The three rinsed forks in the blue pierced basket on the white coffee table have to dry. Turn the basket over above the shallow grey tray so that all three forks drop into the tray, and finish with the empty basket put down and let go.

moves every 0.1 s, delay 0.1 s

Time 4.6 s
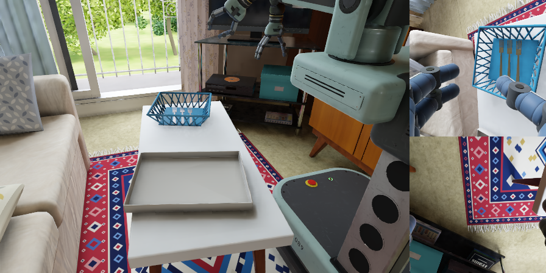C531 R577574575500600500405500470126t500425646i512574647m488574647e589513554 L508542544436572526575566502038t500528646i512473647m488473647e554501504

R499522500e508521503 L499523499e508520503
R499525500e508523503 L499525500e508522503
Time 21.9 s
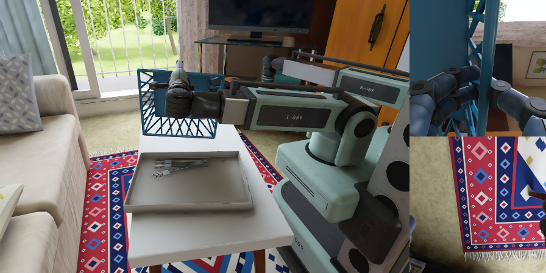C531 R577642575500600500405500470126t500425646i512574647m488574647e590581555 L476561462495504600508400504000t500509646i512495645m488494645e501565404

L501496558474509502500
L502497556475509503500
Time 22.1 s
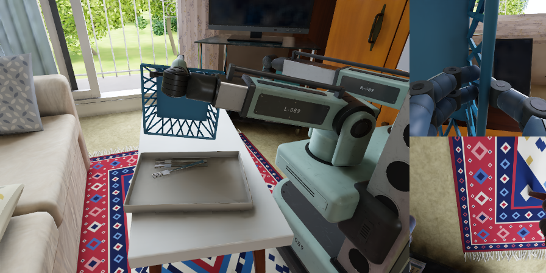C531 R577642575500600500405500470126t500425646i512574647m488574647e590581555 L476561472499519598509402519000t500509645i512495645m488494645e498557412

L503497555475510504500
L503497553476511505500
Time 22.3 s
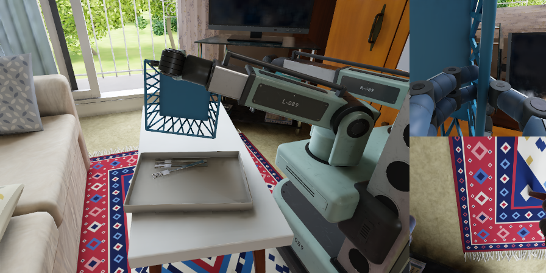C531 R577642575500600500405500470126t500425646i512574647m488574647e590581555 L477560481504533594512406532000t500508645i512494645m488494645e496550422

L504497552476512506500
L504497550477512507500
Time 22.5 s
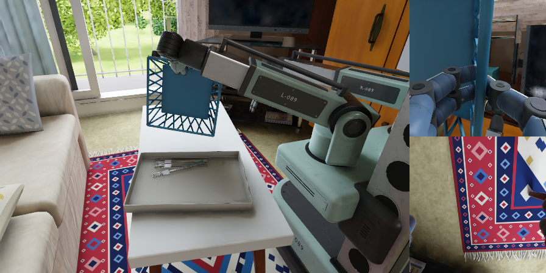C531 R577642575500600500405500470126t500425646i512574647m488574647e590581555 L477560490508546589517412544000t500508645i512494645m488494645e493543431

L504498548477512508500
L505498547478513509500
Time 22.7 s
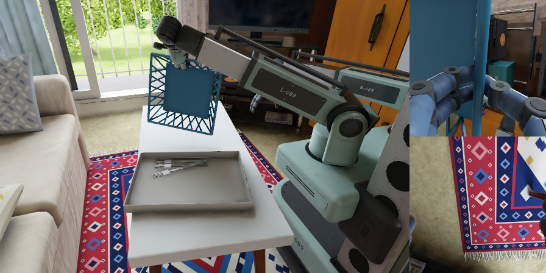C531 R577642575500600500405500470126t500425646i512574647m488574647e590581555 L478560498512557581523419554000t500508645i512494645m488494645e491536442

L505499545478514509500
L506499543479515510500
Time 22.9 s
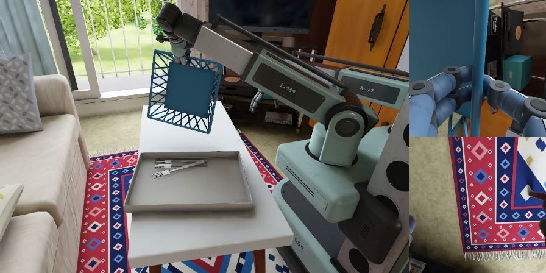C531 R577642575500600500405500470126t500425646i512574647m488574647e590581555 L479560505515568572531428562000t500508645i512494646m488494646e489531453

L507500540480515511500
L507500538481515512500
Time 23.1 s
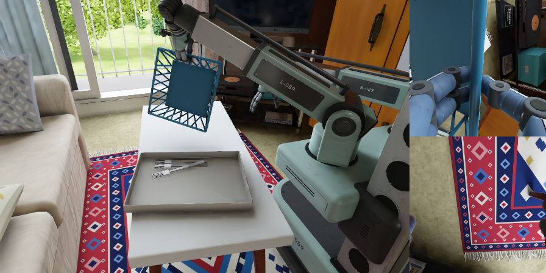C531 R577642575500600500405500470126t500425646i512574647m488574647e590581555 L480560512516577562540438567000t500507644i512494646m488494646e488526464

L508502537482515513500t500471481i500526485m500525486
L508502535482516514500
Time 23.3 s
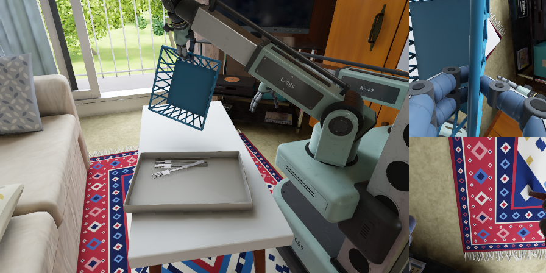C531 R577642575500600500405500470126t500425646i512574647m488574647e590581555 L482560518516584552550448569000t500507644i512493646m488493646e489522475

L509504533483516515500
L509505530485517516500
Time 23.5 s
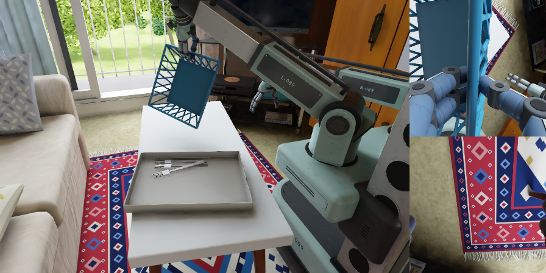C531 R577642575500600500405500470126t500425646i512574647m488574647e590581555 L483561524513590541559459569000t500507644i512493646m488493646e491519485

L510508528486517517500
L510511526488517518500
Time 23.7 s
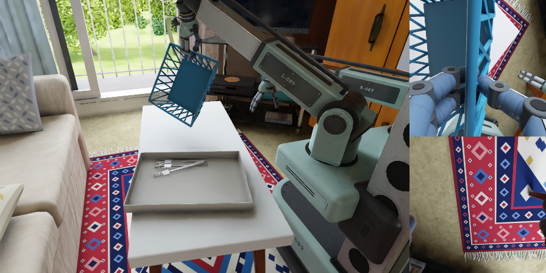C531 R577642575500600500405500470126t500425646i512574647m488574647e590581555 L485561529509594532569471567000t500507644i512493646m488493646e494517494

L512515522489517519500
L513518519490517519500
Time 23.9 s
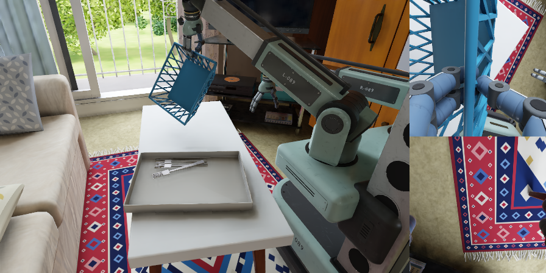C531 R577642575500600500405500470126t500425646i512574647m488574647e590581555 L486563533502597525577483561000t500507644i512493646m488493646e499516502

L515522515490517520500t500473482i500527483m500526484
L516525512491517520500
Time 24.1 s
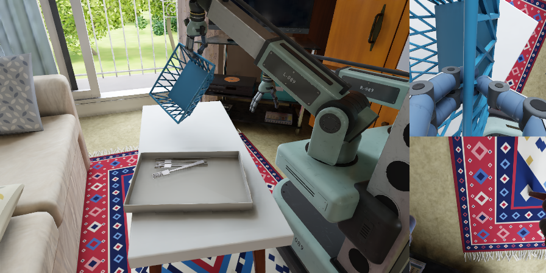C531 R577642575500600500405500470126t500425646i512574647m488574647e590581555 L488565536494598519584495554000t500506644i512493647m488493647e505518507

L516526509492517521500
L516526507494517522500
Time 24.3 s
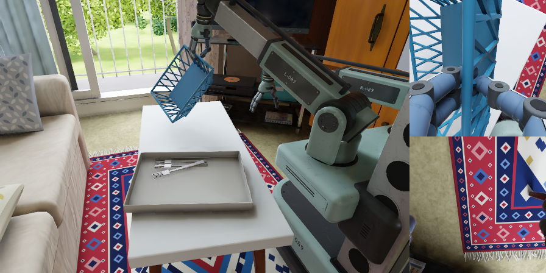C531 R577642575500600500405500470126t500425646i512574647m488574647e590581555 L490569538485598515589507546000t500506643i512492647m488493646e512522511

L516527505495516522500
L517530504495515523500t500474484i500528483m500527484
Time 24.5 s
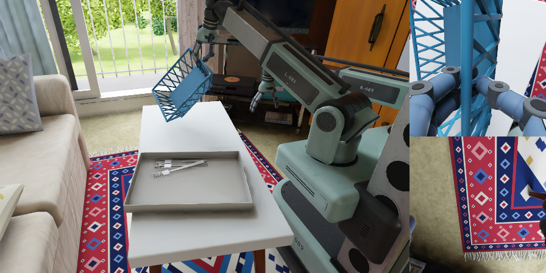C531 R577642575500600500405500470126t500425646i512574647m488574647e590581555 L493573540475596514591519536000t500506643i512492647m488493646e519526512

L516535503496514523500
L515539503497514524500
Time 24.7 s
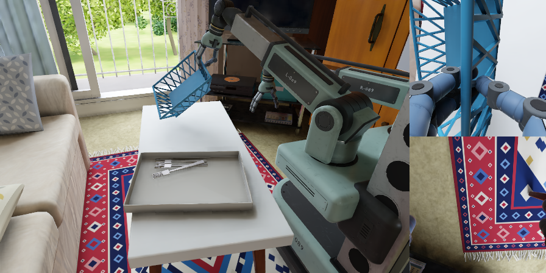C531 R577642575500600500405500470126t500425646i512574647m488574647e590581555 L495578540464592514591531528000t500506643i512492647m488493647e527532512

L513547503498513525500
L511554504499511526500
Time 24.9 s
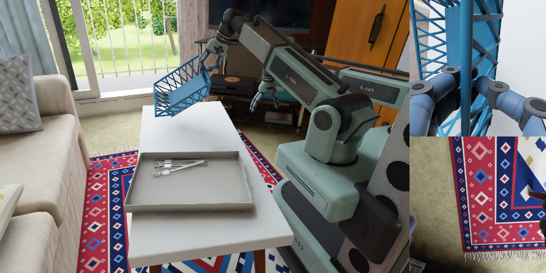C531 R577642575500600500405500470126t500425646i512574647m488574647e590581555 L497584541453587515588543520000t500506643i512492647m488493647e535540511

L509563504499509526500
L508570503500508526500
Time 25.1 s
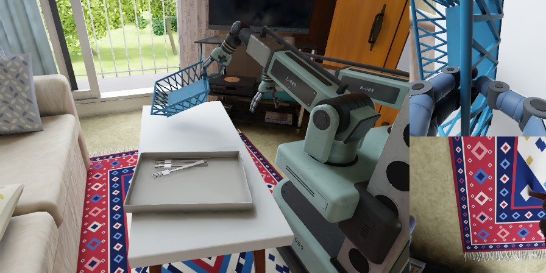C531 R577642575500600500405500470126t500425646i512574647m488574647e590581555 L499592542443580518582555514000t500506643i512492647m488493647e543550508

L506571502500506523500
L505567502501504520500i500529482
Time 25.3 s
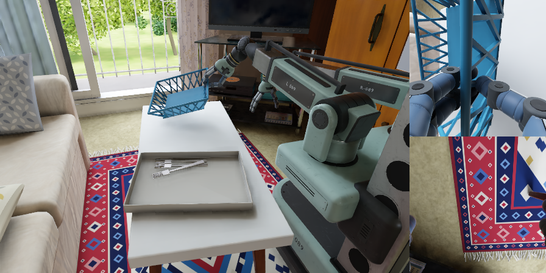C531 R577642575500600500405500470126t500425646i512574647m488574647e590581555 L500602542433571521574567510000t500506643i512492647m488493647e549563507

L503557501501502516500
L502548501501501513500
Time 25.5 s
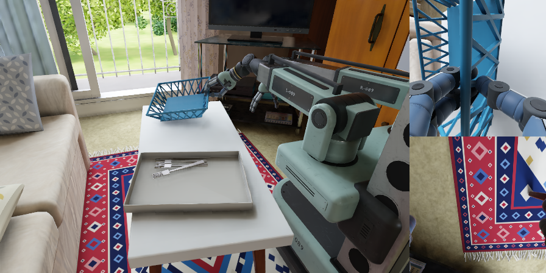C531 R577642575500600500405500470126t500425646i512574647m488574647e590581555 L501613543425563523565575509000t500506643i512492647m488493647e554576505

L501538500501501509500
L501529499500500506500
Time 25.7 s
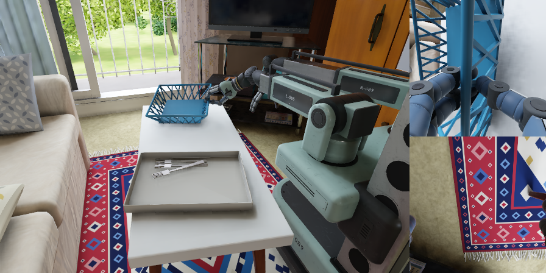C531 R577642575500600500405500470126t500425646i512574647m488574647e590581555 L501621543421556524559580509000t500506643i512492647m488493647e556586505

L500518499500500503500
Lt500475485m500529482
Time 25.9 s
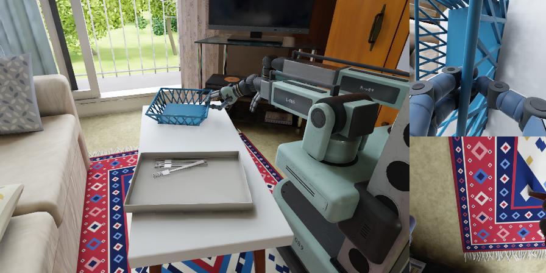C531 R577642575500600500405500470126t500425646i512574647m488574647e590581555 L501626543419553524556582508000t500506643i512493647m488491647e558591505

hold
hold
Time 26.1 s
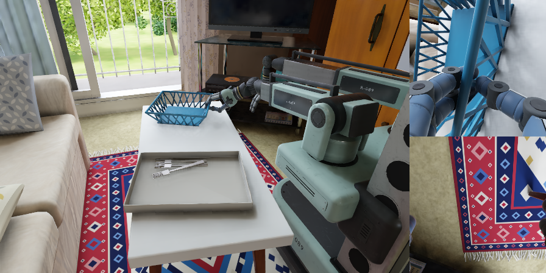C531 R577642575500600500405500470126t500425646i512574647m488574647e590581555 L501628543418552524555583508000t500506643i512493647m488491647e558593505

Lt500481490i500522487m500524487
Lt500493497i500508496m500509496
Lt500501500i500499500m500499500
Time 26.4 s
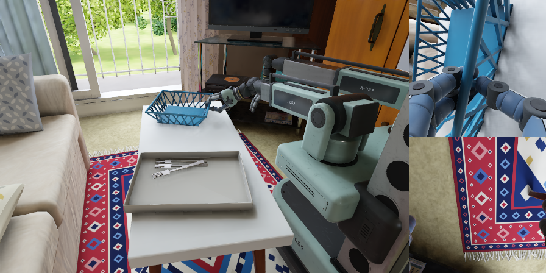C531 R577642575500600500405500470126t500425646i512574647m488574647e590581555 L501628543418552524555583508000t500506643i512493647m488491647e558593505

Lt500503500i500497500m500498500
L499503499t500506500i500497499m500497499
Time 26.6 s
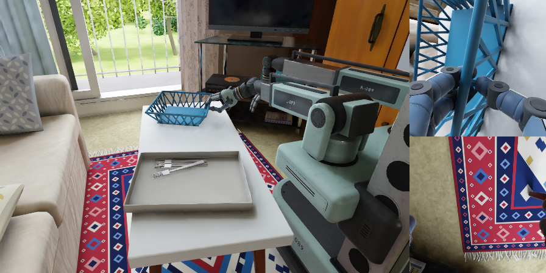C531 R577642575500600500405500470126t500425646i512574647m488574647e590581555 L501628543418552524555583508000t500506643i512490647m488488647e558593505

Lt500513502i500491499m500493499
Li500491499m500493499
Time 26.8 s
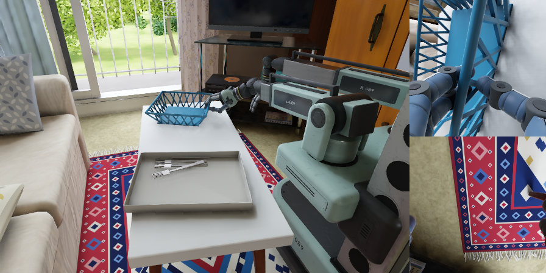C531 R577643575500600500405500470126t500425646i512574647m488574647e590581554 L501628543418552524555583508004t500509643i512489647m488487647e558594505

Lt500506502i500495500m500496500
L500500500t500507501i500494500m500494500
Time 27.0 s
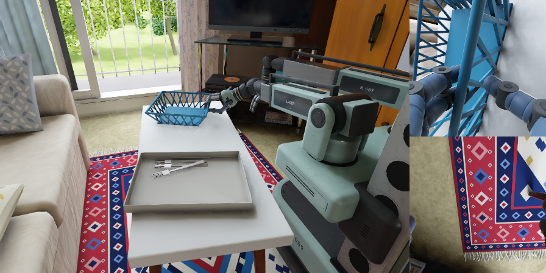C531 R577642575500600500405500470126t500425646i512574647m488574647e590581555 L501628543418552524555583509017t500517644i512483646m488482647e558594505

L502496500500500499500t500515500i500486500m500487500
L504490500500501497500t500514500i500487500
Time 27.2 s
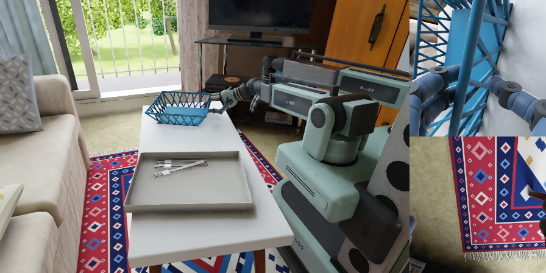C531 R577642575500600500405500470126t500425646i512574647m488574647e590581555 L501628543418552524555583509022t500520645i512481646m488480647e558594505

L507483499499501493500t500509500
L509479499498502489500
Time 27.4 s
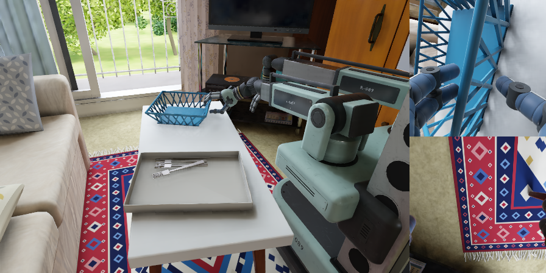C531 R577642575500600500405500470126t500425646i512574647m488574647e590581555 L502627543418553524556583509042t500530645i512471646m488472647e558592505

L510474499498503484500
L512470499498504482500m500499500
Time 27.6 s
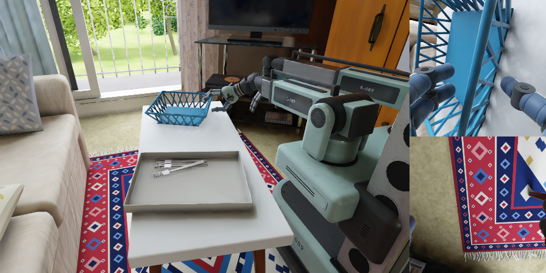C531 R577642575500600500405500470126t500425646i512574647m488574647e590581555 L503624543421557524560580507047t500533645i512468646m488469647e558588504

L514461499498504484500
L515454499499503488500
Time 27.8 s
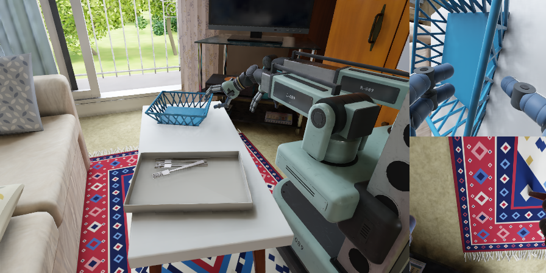C531 R577642575500600500405500470126t500425646i512574647m488574647e590581555 L505619543428564525567574505048t500533645i512468646m488468647e557580504

L515448499499502493500
L513447499500500496500
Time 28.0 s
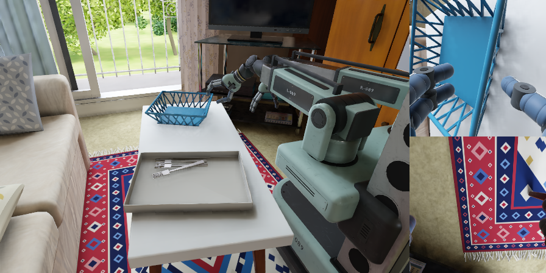C531 R577642575500600500405500470126t500425646i512574647m488574647e590581555 L508612543434570526573568503048t500533645i512468646m488468647e556572503

L510453499
L507463500
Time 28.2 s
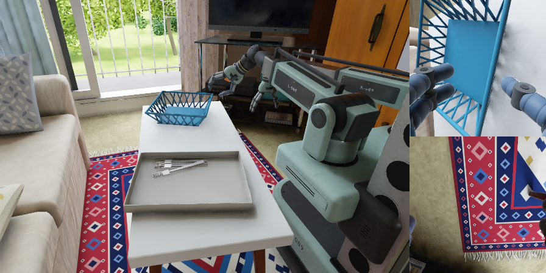C531 R577642575500600500405500470126t500425646i512574647m488574647e590581555 L510603542436572526575566502048t500533645i512468646m488468647e557564503

L503477500500500500500
hold
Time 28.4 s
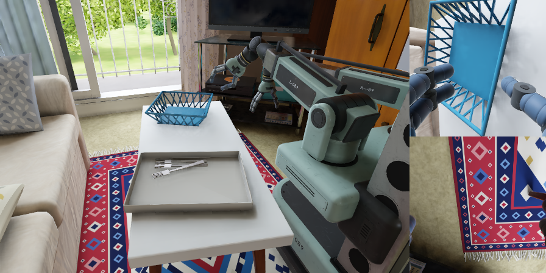C531 R577642575500600500405500470126t500425646i512574647m488574647e590581555 L512596542436573526576566503048t500533645i512468646m488468647e557558503

hold
hold
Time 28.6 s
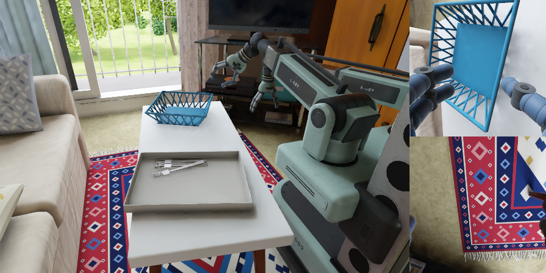C531 R577642575500600500405500470126t500425646i512574647m488574647e590581555 L512594542436573526575566502048t500533645i512468646m488468647e558556503

hold
hold
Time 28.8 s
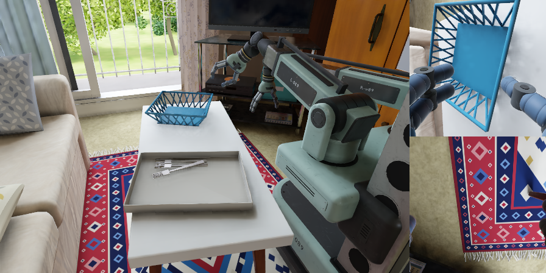C531 R577642575500600500405500470126t500425646i512574647m488574647e590581555 L512593542436572526575566502048t500533645i512468646m488468647e558556503

hold
hold
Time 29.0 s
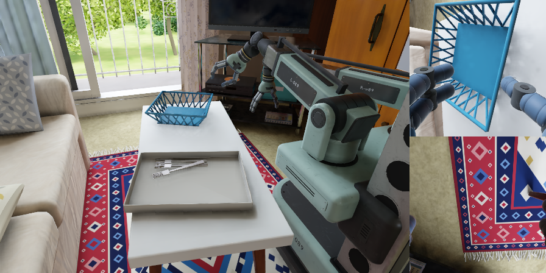C531 R577642575500600500405500470126t500425646i512574647m488574647e590581554 L512593542436572526575566503048t500533645i512468646m488468647e558556503

hold
hold
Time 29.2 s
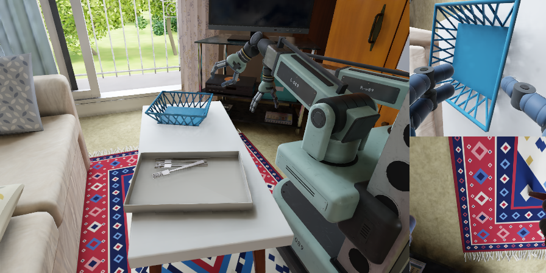C531 R577642575500600500405500470126t500425646i512574647m488574647e590581555 L512593542436572526575566503048t500533645i512468646m488468647e558556503

hold
hold
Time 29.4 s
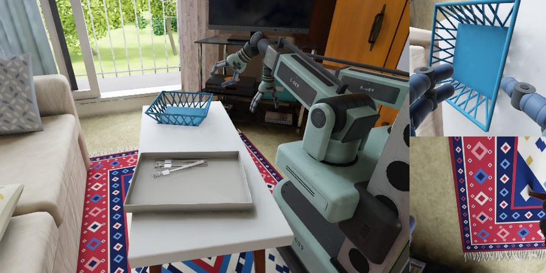C531 R577642575500600500405500470126t500425646i512574647m488574647e590581555 L512593542436572526575566503048t500533645i512468646m488468647e558556503

done
